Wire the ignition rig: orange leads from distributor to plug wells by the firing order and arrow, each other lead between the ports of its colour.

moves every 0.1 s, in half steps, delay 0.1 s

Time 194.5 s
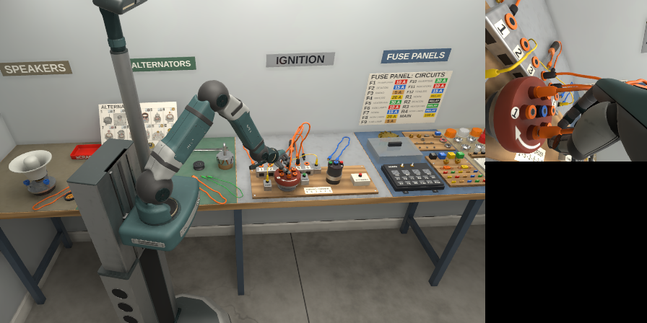C535 R549720547558581493528487595003t515532624i516558625m507543574e477605491

R498514495t503522492i504479491m500500497
R496518494t503525490i502475488m500500497
R494524495t504529487i501471484m500500497
R495524496i506471485m500500497
R498524495t506529486i506470484m500500497
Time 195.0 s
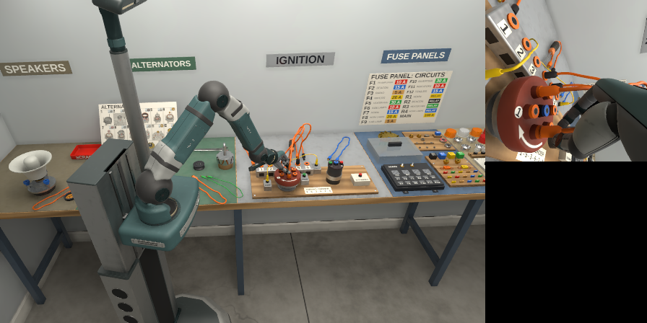C535 R549721546559581494528486595000t512536623i516557625m507544570e477605492

R499528493t507530486i506469484m500500497
R498526490t508530486i507468483m500500497
R497526488t508531485i507467482
R496524489i507466481m500501498
R495524491t508532484
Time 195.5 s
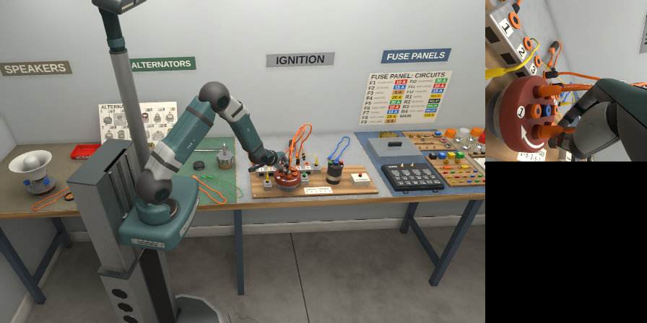C535 R549722546559580495528485595000t511537623i516558625m507544565e478606492

Rt509533483i508463479
R497524492t509534482
Rt509535482i508462478
Rt509536481i508461477m500500499
Rt509537480i509460476
hold
R498522495i509459475
R499512497t507527488i506468484m500500502
R500502500t505507497i502489495m500497504
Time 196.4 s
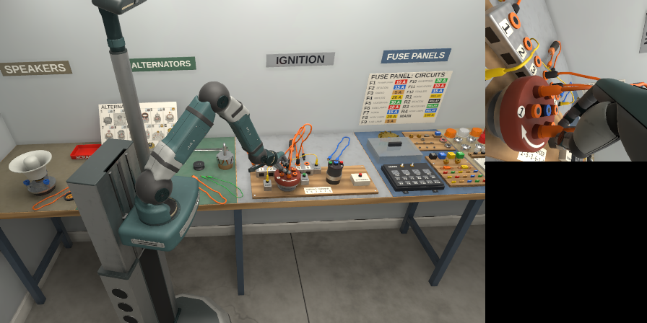C535 R549722546559580495528486595000t511538623i516558625m507545564e478606492

R498502499t504492501i500506500m500499506
R499502497t504490501i499509500
Rt504490501i499509500m499500503
Rt502494501i499507500m499500502
Rt500498500i500501500m500500502
